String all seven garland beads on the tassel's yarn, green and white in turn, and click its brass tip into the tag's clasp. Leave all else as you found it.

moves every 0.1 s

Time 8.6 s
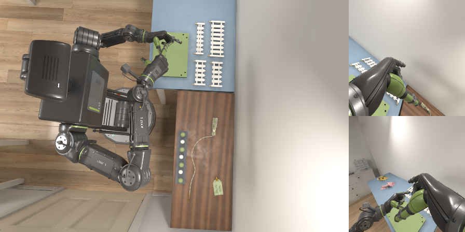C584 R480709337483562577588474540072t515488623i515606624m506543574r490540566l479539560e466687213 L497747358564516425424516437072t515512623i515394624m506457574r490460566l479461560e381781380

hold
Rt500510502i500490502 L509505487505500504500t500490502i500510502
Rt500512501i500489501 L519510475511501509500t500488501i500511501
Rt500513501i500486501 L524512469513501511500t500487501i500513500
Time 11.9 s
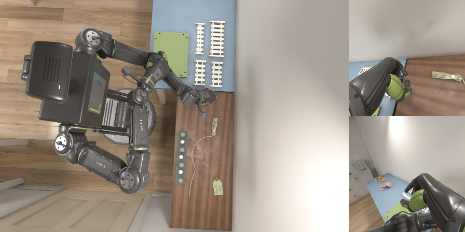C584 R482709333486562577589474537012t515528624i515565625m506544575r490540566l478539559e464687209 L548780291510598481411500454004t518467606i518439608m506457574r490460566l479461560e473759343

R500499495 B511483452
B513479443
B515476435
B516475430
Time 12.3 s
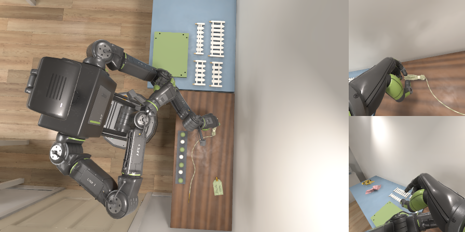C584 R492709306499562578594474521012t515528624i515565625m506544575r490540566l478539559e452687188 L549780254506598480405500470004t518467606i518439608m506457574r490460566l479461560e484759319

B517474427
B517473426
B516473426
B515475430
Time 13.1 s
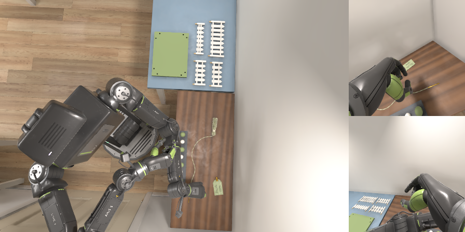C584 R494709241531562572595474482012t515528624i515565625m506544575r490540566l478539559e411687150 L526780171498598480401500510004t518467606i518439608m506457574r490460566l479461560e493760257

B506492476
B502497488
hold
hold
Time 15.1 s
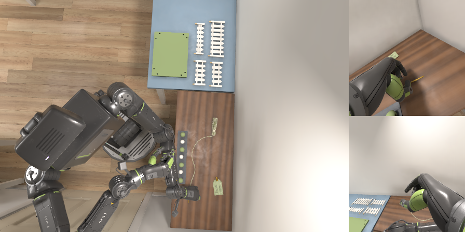C584 R493709235534562571594474478012t515528624i515565625m506544575r490540566l478539559e406687147 L524810163497598480401500514004t518467606i518439608m506457574r490460566l479461560e486767253

L499503500
hold
hold
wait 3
L500498502
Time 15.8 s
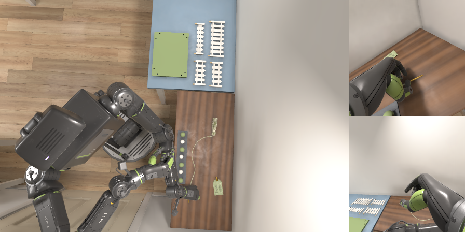C584 R493709235534562571594474478012t515528624i515565625m506544575r490540566l478539559e406687147 L524811163497598479401500514004t518467606i518439608m506457574r490460566l479461560e485768253

hold
L499498501
hold
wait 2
L500501500
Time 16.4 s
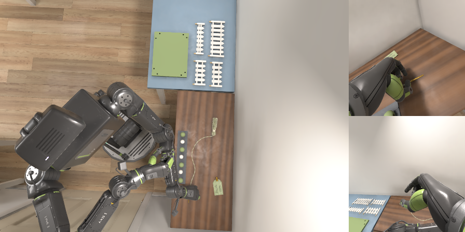C584 R493709235534562571594474478012t515528624i515565625m506544575r490540566l478539559e406687147 L524811163497598479401500514004t518467606i518439608m506457574r490460566l479461560e486768253

L500503500
L500504501e502498499
L499504501
L500504501
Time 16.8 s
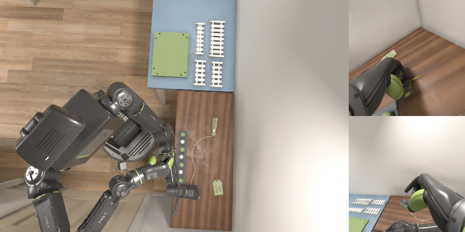C584 R493709235534562571594474478012t515528624i515565625m506544575r490540566l478539559e406687147 L524813163497598479401500513004t518467606i518439608m506457574r490460566l479461560e486767253

L499504500
L499504500
L499504501
L499504501
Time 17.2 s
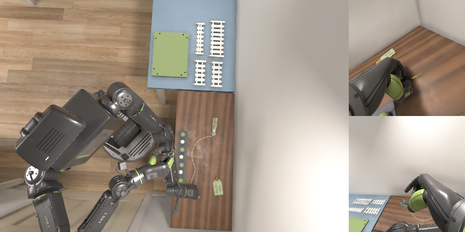C584 R493709235534562571594474478012t515528624i515565625m506544575r490540566l478539559e406687147 L524816163497598479401500513004t518467606i518439608m506457574r490460566l479461560e485768253

L500504501
L500503501
L499499501
Lt500500501
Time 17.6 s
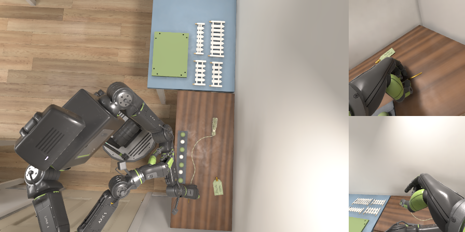C584 R493709235534562571594474478012t515528624i515565625m506544575r490540566l478539559e406687147 L524816163497598479401500513004t518467606i518439608m506457574r490460566l479461560e485768253

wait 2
L500499501
hold
Lt500496500i500504500
hold
L499499502t500496500i500505500
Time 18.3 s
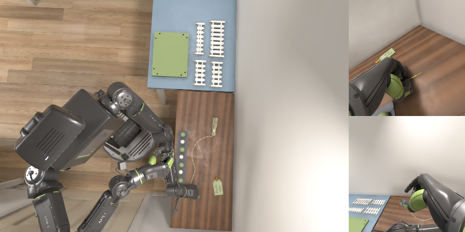C584 R493709235534562571594474478012t515528624i515565625m506544575r490540566l478539559e406687147 L524816163497598479401500513000t518464606i518441608m506457574r490460566l479461560e485768253

Li501505500
Li501505500
Lt500499500i501505500
Lt500498500
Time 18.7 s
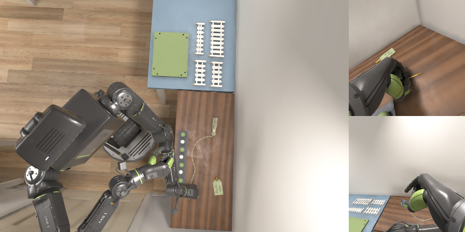C584 R493709235534562571594474478012t515528624i515565625m506544575r490540566l478539559e406687147 L524816163497598479401500513000t518462606i519447608m506457574r490460566l479461560e485768253

Lt500499500i499500500
Lt500498498i500503498r500500499l500500499
Lt500497498m500500498r500500497l500500498
Lt500496498i501505497m500500497l500500497
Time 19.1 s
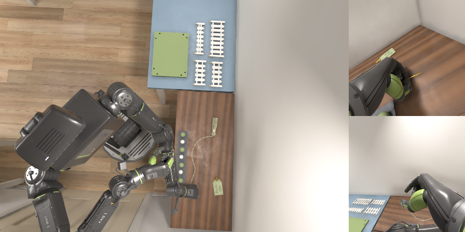C584 R493709235534562571594474478012t515528624i515565625m506544575r490540566l478539559e406687147 L524816163497598479401500513000t518462606i519447608m506457573r490460564l479461558e485768253

Lt500495498i501506497m500500497r500500497
L500496501m500500497r500500497l500500498
L500492501m500500497l500500498
L499489500t500496498i501504497m500500497r499500497l500499498
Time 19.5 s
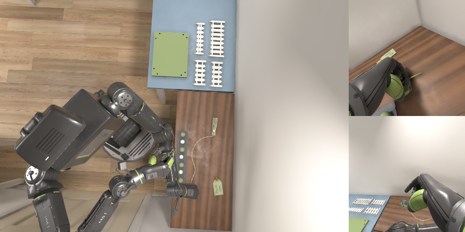C584 R493709235534562571594474478012t515528624i515565625m506544575r490540566l478539559e406687147 L524815163497598479401500513000t518462607i519448608m506457569r491460561l479461555e485768253

L499488500m500500497l501499498
L503485500500499500500m500500497r500499497l500499498
L507480502m500500497l500499498
L508478513500500499500
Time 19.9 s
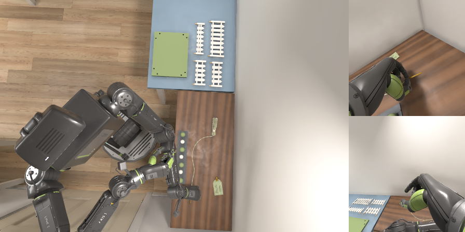C584 R493709235534562571594474478012t515528624i515565625m506544575r490540566l478539559e406687147 L526807164497598479401500513000t518462606i519448608m506456565r490459558l478459553e487766253

L508481527500500497500m500499498r499499499l500499499
L506488540499499496500t501495497
L504494548499499496500t501494497i501505497m500499499r500499499l500500499
L503498551500499496500t501493496i501506496r500499499l500500499e509511548
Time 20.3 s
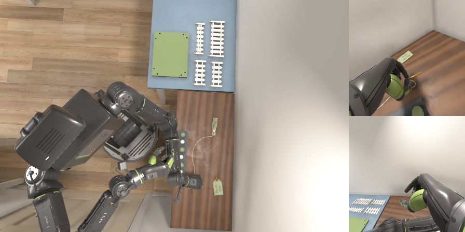C584 R493709235534562571594474478012t515528624i515565625m506544575r490540566l478539559e406687147 L529803182504598478401506511000t518462606i519448608m506455563r490458557l478458552e491772269

L503498550500499496500i501507496r500499499
L502499550500499496500t501491495i502508495m500500499
R500501500 L502499550499500496500t501490495i502509495r500499499
R504515502 L502498550499500496500
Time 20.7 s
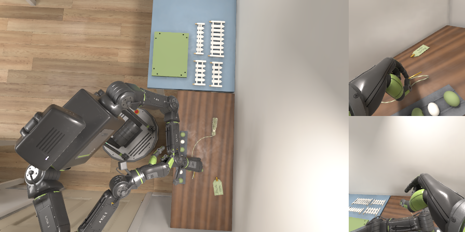C584 R494710235534562571594474478012t515528624i515565625m506544575r490540566l478539559e406687147 L531803204510597477401513510000t518462607i519448608m506455563r490457556l478458551e493774291

R510531504 L503498550500499495500i502509494
R514541504 L503499550500499495500i502510494e501490551
R515545504 L503498550500499496500e501484552
R514546505 L502498550500499496500t501492496i502507496
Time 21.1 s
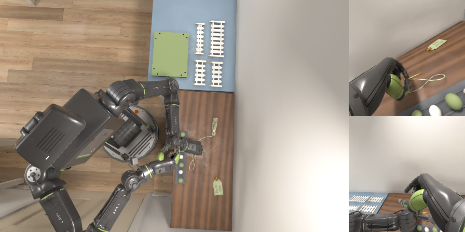C584 R500729238534562571594474478012t515528624i515565625m506544575r490540566l478539559e413703148 L533802227518596477402520509000t518462607i520449608m506455563r490457556l478458551e493770314

R514545505 L502498550499499496500t500495497i500505497
R514545504e511539509 L501498550499499496500i499505497
R514545504e509536510 L499498551500499495500m500500501
R514545504e508536512 L494499550500499495500
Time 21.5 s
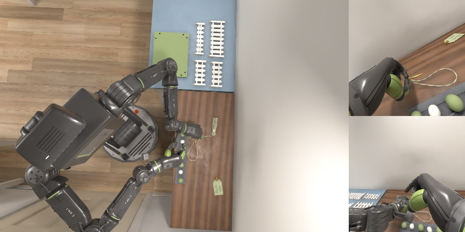C584 R507750240534562571594474478012t515528624i515565625m506544575r490540566l478539559e418720151 L534802250525594476404527507000t517463607i519448609m506455563r490457556l478458551e491758337

R515545504 L487500547500499495500t501494497
R515544504 L476501541499499495500t502493496i502507495
R514545504 L466504535499499496500t502492496e492471523
R514545504 L463508528500499495500t502491495i501508494m500500499
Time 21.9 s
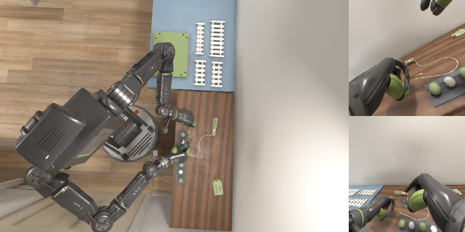C584 R514770242534562571594474478012t515528624i515565625m506544575r490540566l478539559e421737158 L523803267532591475406535505000t518462607i522449608m506455563r490457556l478458551e488742351

R515544504 L465513521500499494500t501490495i499508495
R514541504500500500500 L476518511499499495500t501489494i499509494
R512536504 L490520502499499495500t502491495i500508494
R507522502 L497514498500499496500t502493496i501506496
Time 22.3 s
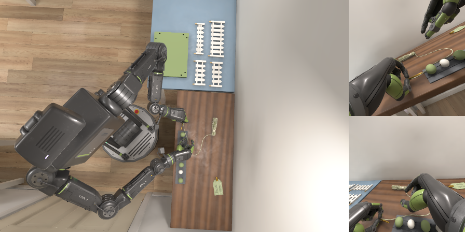C584 R520788244533562571594475478012t515528624i515565625m506544575r490540566l478539559e422750168 L516812271540588475409542503000t517462607i522449608m506455562r490457556l478458551e478747354

R501507500 Lt502494497i500505497
Lm500500501
hold
hold
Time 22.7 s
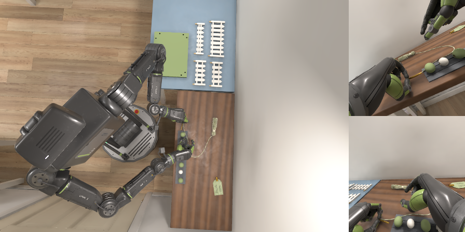C584 R521789244534562571594474478012t515528624i515565625m506544575r490540566l478539559e422751169 L516812271541588476410543503000t517463607i520448609m506455563r490457556l478458551e477749354

L499499500
hold
R499498500
L498499499
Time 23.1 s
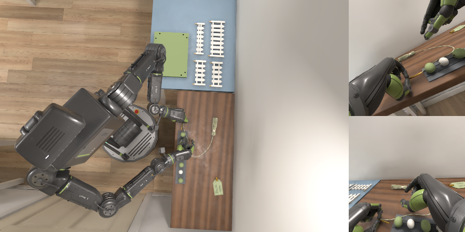C584 R521789244534562571594474478012t515528624i515565625m506544575r490540566l478539559e422751169 L516812271540588476410542503000t517462607i520448609m506455563r490457556l478458551e477749354

R499498500
hold
L499499500
hold
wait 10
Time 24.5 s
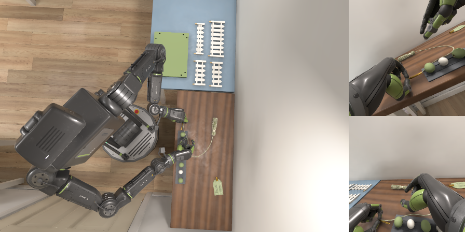C584 R521788244534562571594474478012t515528624i515565625m506544575r490540566l478539559e422751169 L516812271540588476410542503000t517463607i520448609m506455563r490457556l478458551e476750353

hold
hold
hold
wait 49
Lt501493496i500504498r500501501
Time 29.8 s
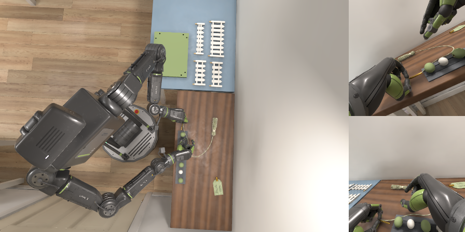C584 R521788244534562571594474478012t515528624i515565625m506544575r490540566l478539559e422751169 L516812271540588476410542503000t517463607i520448609m506455563r490457556l478458551e476750353

hold
hold
hold
R505490498503499499500t500503500i500496500 L504489501497502502500
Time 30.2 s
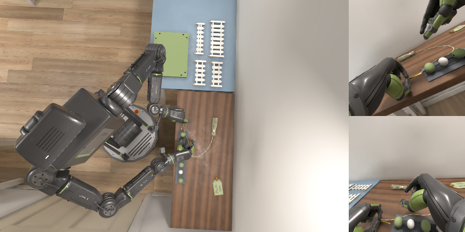C584 R521788244534562571594474478012t515528624i515565625m506544575r490540566l478539559e422751169 L516812271540588476410542503000t517462607i519448609m506455563r490458557l478458551e476750353

R512482496506498498500i500496499m500500499 L510479501493505504500
R517481498508497497500t501509498i501491498m500500498r500500498l501500498 L515475497491507506500e537449501
R518485502508497498500t500502499i500497499m500500499r500501500l501500500 L520476492490507507500
R513496506505498499500t501506498i501493498m500500499r500500499l500500499 L523479488489508508500
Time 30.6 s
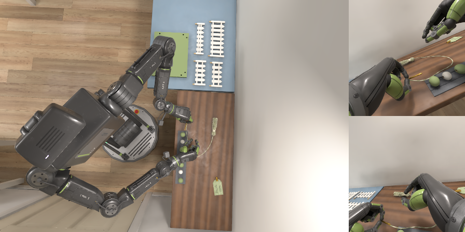C584 R528781243532553578594474479002t515534623i516558624m506544573r490540565l479539558e427747171 L522802269530587461407536507000t517462607i519448609m506455563r490458557l478458551e491730354

R506506508502500499500t500499500i500501500m500500501r500500501l500500501 L524482486489508508500
R501506506t501505499i501496499m500500499r500500499l500500499 L524483484490508507500t501495497i501506496e536448468
Rt501510497i502491497m500500497r500500497l501500497 L524484484490507507500e521461476
Rt501511497i502490497 L522486487491506506500e507477491
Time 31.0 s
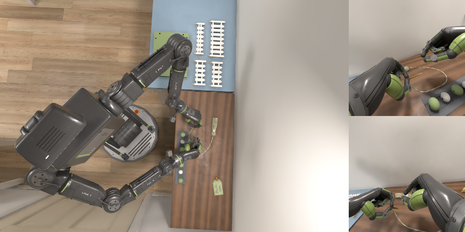C584 R530783246533551579594474478000t516539622i517553623m506544572r490540564l479539558e428749175 L533795261514582444405526514000t517462607i519448609m506455563r490458557l478458551e506708342

Rt499493503i498509503m500500502r500500502l500500502 L518488491492505505500e497493502
Rr500500502 L510492495e496500505
Rm500500502r500500502l500500502 Le498502503
Rm500500501r500500501l500500501 L499499500500500500500
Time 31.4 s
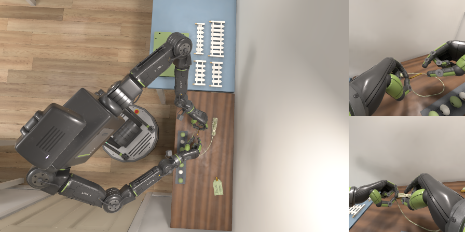C584 R530783246533551579594474478004t515533624i516561625m506544573r490540565l479539559e427749175 L538792258508578438404523517000t517462607i519448609m506455563r490458557l478458551e505706343

hold
hold
R498499500 L498499500
hold
hold
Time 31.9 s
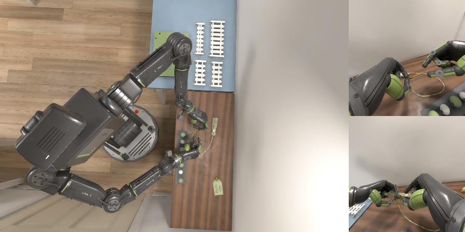C584 R530783246533551579594474478006t515532625i515562626m506544574r490540566l479539560e427749175 L538792258508578438404523517000t517462607i519448609m506455563r490458557l478458551e505706343

R500503505500501499500t500507500i501495500
R502506509
R503507511501502498500t500506500i501494500
R503506510501502498500t500506500i500494500
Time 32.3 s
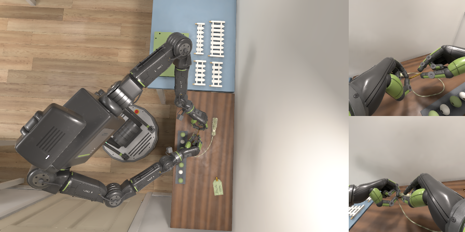C584 R531787250536550579593472476000t515539625i516556626m506544574r490540566l479539560e427754180 L538792258508578438404523517000t517462607i519448609m506455563r490458557l478458551e505706343

R501503506i500494500
R499499502t500503499i500497499
Rt500506498i501495498m500500498r500500498l500500498
hold
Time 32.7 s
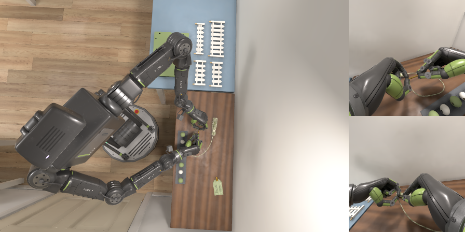C584 R532787250536550579593472475000t515541625i517550625m506544573r490540565l478539559e427755182 L538792258508578438404523517000t517462607i519448609m506455563r490458557l478458551e505706343

Rt500502500i500500501
Rm500500501r500500501l501500500
Rt500506498i500497499l501500501
Ri501494498m500500499r500501500l501500500
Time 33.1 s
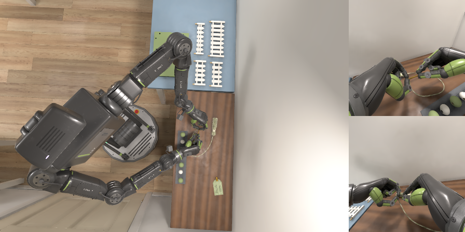C584 R532787251536550579593472475000t515542625i516553626m506544573r490540565l479539558e427755182 L538792258508578438404523517000t517462607i519448609m506455563r490458557l478458551e505706343

Rm500500498r500501498l500500499
Rm500500497l500500498 Lt500495498
Rr500500498l500501498
hold
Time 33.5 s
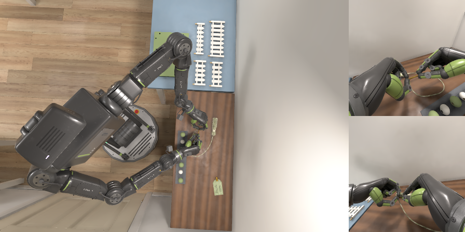C584 R532787250536550579593472475000t515541625i517552626m506544570r490541562l479540556e427755182 L538792258508578438404523517000t517462607i519448609m506455563r490458557l478458551e505706343

Rm500500499
hold
hold
Rt501504498i501497499
Rt501498499i500502500m500500502r500500501l500499501
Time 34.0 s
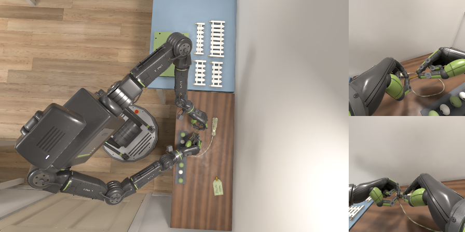C584 R532787250536550579593472475000t515541624i517553626m506544569r490541562l479540556e427755182 L538792258508578438404523517000t517462607i519448609m506455563r490458557l478458551e505706343

Rt500492499i499508500m500500504r500500502l500500502
Rt500490500i498510500m500500504l500500502
Rm500500503r499500502l500500502
Ri499504500r499500502
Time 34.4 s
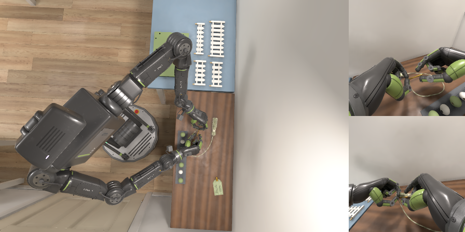C584 R532787250536550579593472475006t515532624i515562626m506544574r490541565l479540559e427755182 L538792258508578438404523517000t517462607i519448609m506455563r490458557l478458551e505706343

Rt500499500r500500502
hold
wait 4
R497497498
R495495493
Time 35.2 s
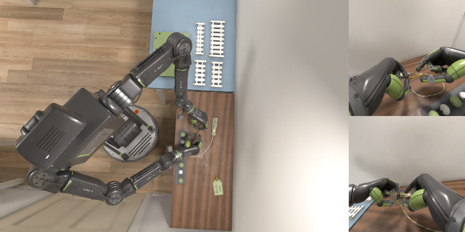C584 R531786250536550579593472475007t515531624i515562626m506544574r490541566l478540559e427755181 L538792258508578438404523517000t517462607i519448609m506455563r490458557l478458551e505706343

R495495492
Rt500501500 Lt499495497i501506495
R498498499
hold
